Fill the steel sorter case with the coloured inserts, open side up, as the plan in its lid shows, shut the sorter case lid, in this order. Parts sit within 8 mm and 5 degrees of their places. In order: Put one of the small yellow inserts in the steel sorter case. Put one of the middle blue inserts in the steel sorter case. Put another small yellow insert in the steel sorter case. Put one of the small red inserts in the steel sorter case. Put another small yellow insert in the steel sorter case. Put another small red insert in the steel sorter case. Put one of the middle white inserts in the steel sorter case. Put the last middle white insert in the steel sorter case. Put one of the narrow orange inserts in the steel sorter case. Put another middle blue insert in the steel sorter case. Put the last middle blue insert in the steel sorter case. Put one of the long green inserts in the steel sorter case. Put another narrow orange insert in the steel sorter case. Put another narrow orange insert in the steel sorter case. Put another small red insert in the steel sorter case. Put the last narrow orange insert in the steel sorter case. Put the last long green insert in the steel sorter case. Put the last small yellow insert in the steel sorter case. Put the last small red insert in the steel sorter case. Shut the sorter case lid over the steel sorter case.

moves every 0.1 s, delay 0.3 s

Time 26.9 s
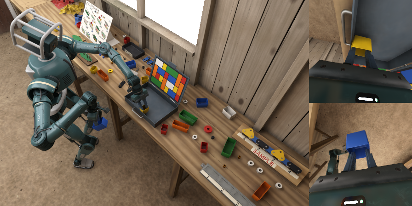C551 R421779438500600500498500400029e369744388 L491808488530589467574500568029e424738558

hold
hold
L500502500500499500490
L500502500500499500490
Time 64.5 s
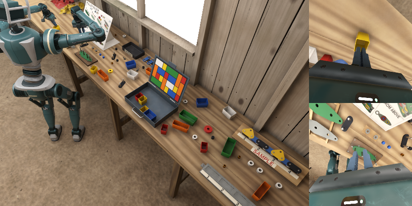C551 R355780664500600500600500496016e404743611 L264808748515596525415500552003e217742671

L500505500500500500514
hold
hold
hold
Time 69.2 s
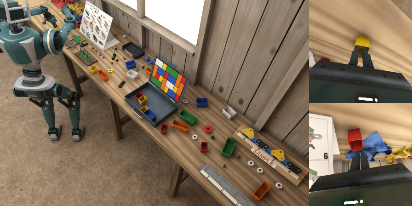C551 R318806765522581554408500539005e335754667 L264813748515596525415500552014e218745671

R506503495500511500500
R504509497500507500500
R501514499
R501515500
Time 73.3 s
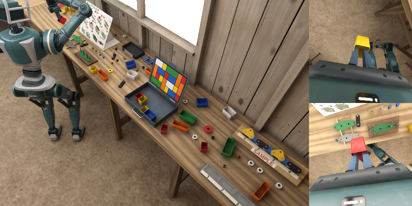C551 R318744661509599510572500431013e382708634 L203780679500600498596500471014e149731633

R501496494 L495500495
R500499500500500500500
hold
hold
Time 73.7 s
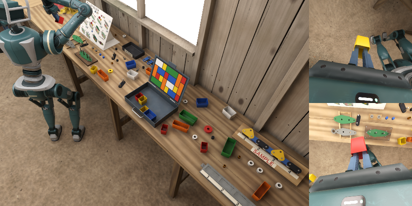C551 R320737649510598517586500449013e385703624 L195779669500600500586500449014e142736619

hold
B499499500
B497497500
B494495500
B490492500
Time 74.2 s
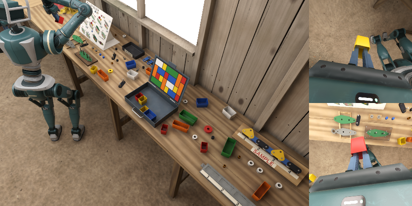C551 R320737649510598517586500449013e385702624 L195779669500600500586500449014e142736618

B486489500
B484487500
B481484500
B478482500
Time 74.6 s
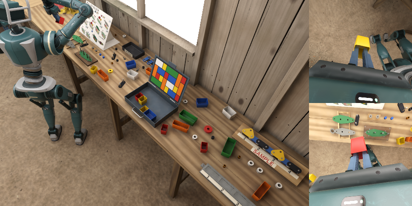C551 R322737647510598517586500449013e387702622 L197779667500600499586499449014e144736616

B475480500
B472478500
B470475500
B467473499
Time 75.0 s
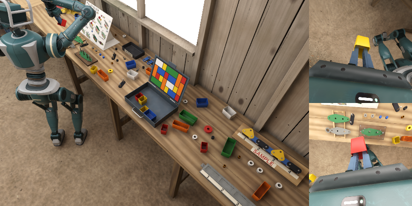C551 R328737638510598517586500449013e394702613 L204779658500600499586499449014e150736607

B465471499
B463470500
B461468500
B459467500
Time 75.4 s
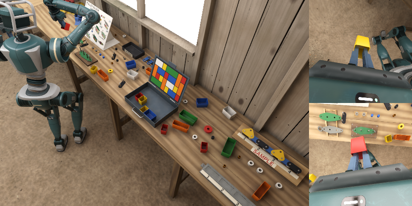C551 R339737624510598517586500449013e404702599 L214779645500600499586499449014e161736594

B458465500
B456464500
B455463500
B454463500
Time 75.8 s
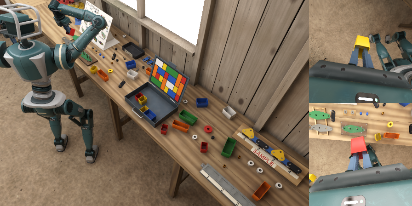C551 R352737607510598517586500449013e418702581 L228779627500600500586500449014e174736576

B454462500
B453461500
B452461500
B452461500
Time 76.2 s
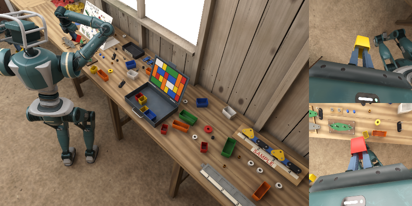C551 R368737586510598517586500449013e433703561 L243779606500600500586500449014e190736555

B453461499
B453461499
B453462500
R500500499 B454463500
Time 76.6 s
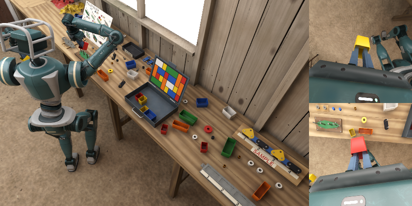C551 R385737564510598517586500449013e450703539 L260779584500600500586500449014e207736534

B455463500
B456464500
B458465500
B459467500
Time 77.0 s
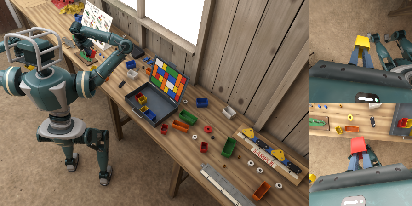C551 R401737542510598517586500449013e466703517 L277779563500600500586500449014e223736512

B461468500
B463470500
B465471500
B467473500
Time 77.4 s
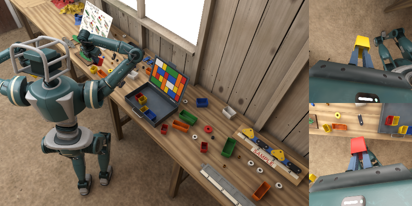C551 R416737523510598517586500449013e481703498 L292779543500600500586500449014e238736493

B470475500
B472478499
B475480499
B478482500
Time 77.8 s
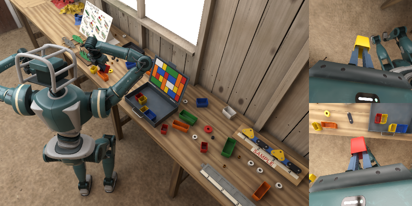C551 R429737506510598517586500449013e494703481 L304779527500600500586500449014e250736476

B481484500
B484487500
B487489500
B490492500
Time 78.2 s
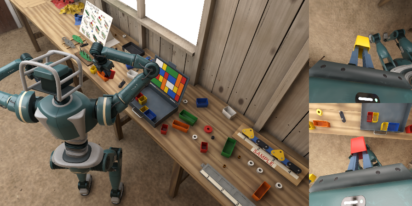C551 R437737495510598517586500448013e502703469 L313779515500600500586500449014e259736465

B493495500
B497497500
B501497496
B506493485
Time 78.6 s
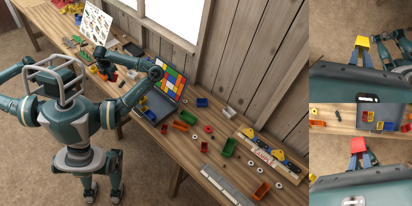C551 R442737488510598517586500448013e507703463 L318779509500600500586500449014e264736459

B511485471
B515477457
B519471447
B521468441
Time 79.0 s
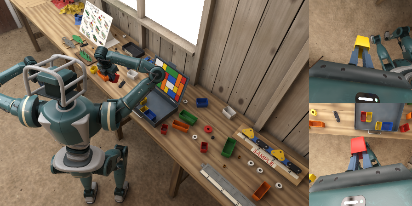C551 R445736488511598517585500447013e510702461 L321779511500600500585499447014e267736461

B521468440
B519471444
B516476452
B512482465
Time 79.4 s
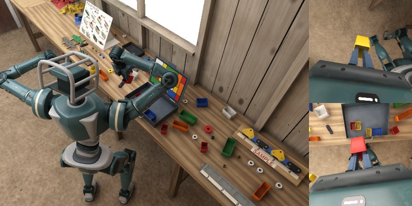C551 R468737486513598515575500434013e528702450 L349779528500600499576499435014e287736487

B507489479
hold
hold
B500500500
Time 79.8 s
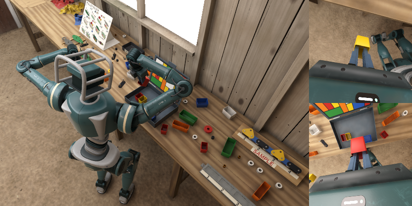C551 R489737481515598513565500424013e542703436 L377779541500600499565500424014e310736509

B502499497
B502498496
B502497495
B502497494
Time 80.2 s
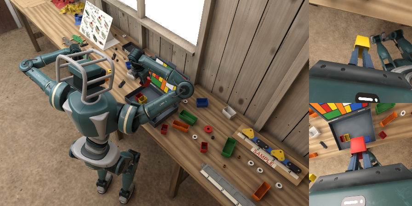C551 R490736480515598513564500423013e544703435 L379779541500600499564499423014e312736511

B503497493
B503496493
B503495492
B503495491
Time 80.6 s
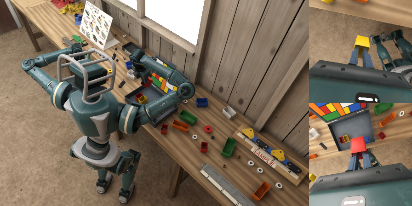C551 R492737480516598513563500422013e545702434 L383779542500600500563500422014e315736513

B504495490
B504495489
B504494488
B505494488
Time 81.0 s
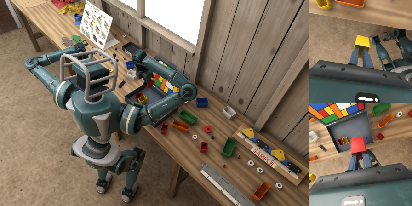C551 R496737478516598512561500421013e547702431 L388779544500600500561500421014e319736516

B505494487
B505493486
B505492486
B505492486
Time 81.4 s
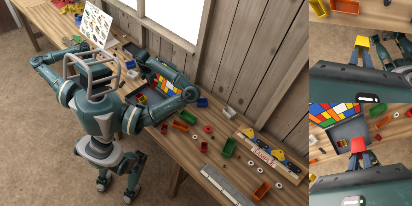C551 R501737477516598512558500418013e550703427 L395779546500600500558500419014e326736521

B506492485
B506492484
B506492484
B506492484
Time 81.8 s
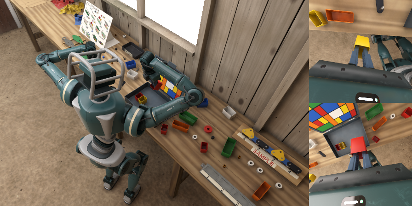C551 R507737474517598511554500416013e554703423 L404779548500600499555500416014e333736526

B506492483
B506492483
B506491483
B506491483
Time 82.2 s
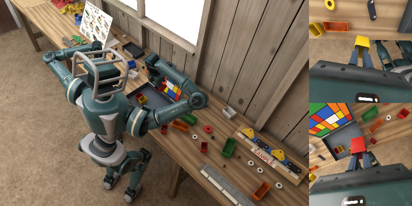C551 R513737471517598510550500413013e558703417 L414779550500600499550500414014e343736531

B506491483
B507491483
B507492483
B506492483
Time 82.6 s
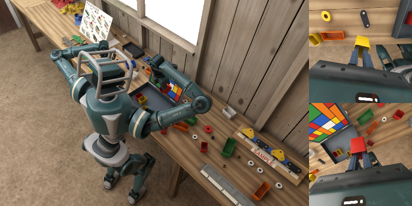C551 R520737467518598509545500411013e561703411 L425779551500600499546500411014e353736536

B506491484
B506491484
B506492484
B506492484
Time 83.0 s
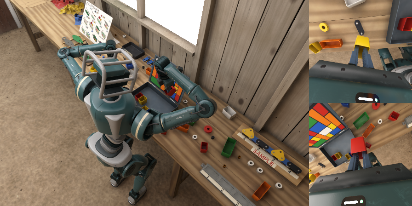C551 R526737463518598508540500409013e565703405 L436779552500600499541500409014e363736541

B506492485
B505493485
B505493486
B505493486
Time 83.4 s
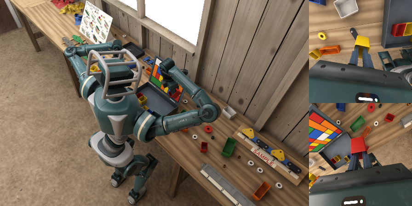C551 R532737459519598507536500407013e568703399 L446779552500600499536500407014e373736545

B505493487
B505494488
B504494488
B504494489
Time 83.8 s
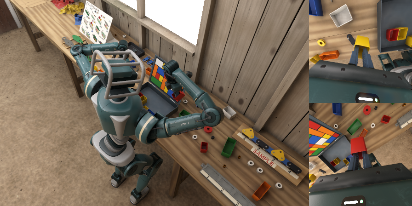C551 R537737455519598507532500405013e570703394 L456779552500600499532500405014e382736548

B504495490
B504495491
B503496491
B502496492
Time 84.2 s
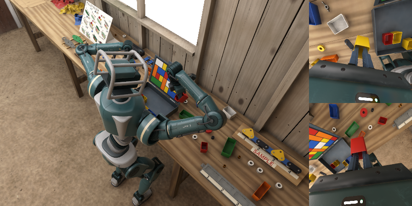C551 R541737452519598506528500404013e572703389 L463779551500600499529500404014e390736550

B502497493
B502497495
B502497495
B502498496
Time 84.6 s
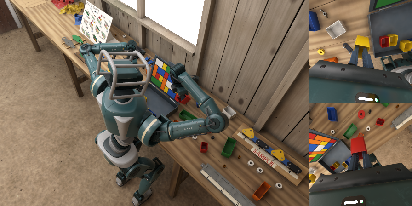C551 R544737449519598505526500403013e573703385 L469779551500600499526500403014e395736552

B501499497
hold
B500499499
hold
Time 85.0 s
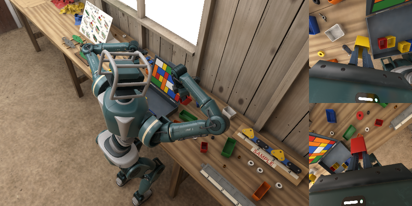C551 R546737447519598505524500403013e574703383 L472779550500600500525500403014e399736552

hold
hold
L501500498
L506502490500499501500
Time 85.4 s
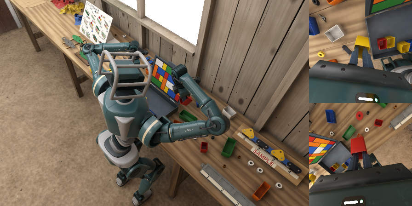C551 R546737447519598505524500403013e574703383 L473779550500600500524500403014e399736552

L513504478499497502500
L522506464499494503500
L529508452499491505500
L532510447498489506500e560482511
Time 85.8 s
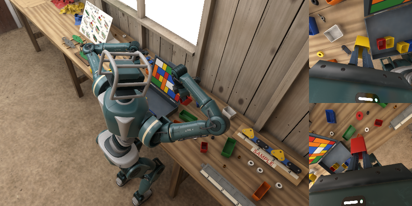C551 R546737447519598505524500403013e574703383 L474780548499600500525500403014e401735553

L532510446497488507500e564482506
L532509446496487507500e567487500
L532509446496487506500e565492495
L532510446496487506500e565496489
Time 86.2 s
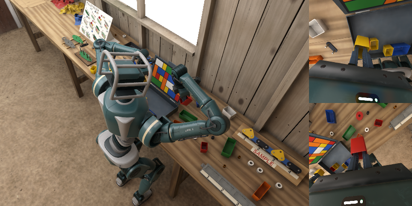C551 R546737447519598505524500403013e574702383 L486783529492600497537500407014e421729558

L532511446495488506500e562500484
L531514446495489505500e558504480
L529517448496490504500e553509478
L518520462497493502500e536510483
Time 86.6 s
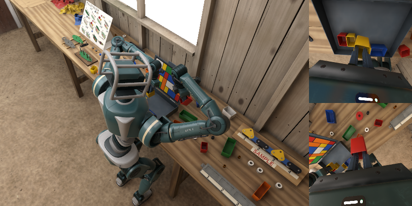C551 R546737447519598505524500403013e574702383 L500787505483598490554501416014e451725556

L508520478498496501500e519510491
L503512492
hold
hold
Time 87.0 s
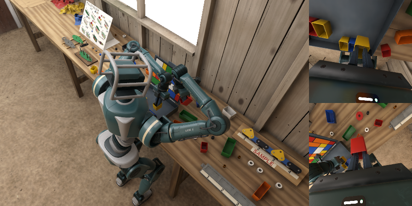C551 R546737447519598505524500403013e574703383 L512795484478596482565500424014e473728547

hold
hold
L500500500
L500501501500499500500
L499503503500498500500
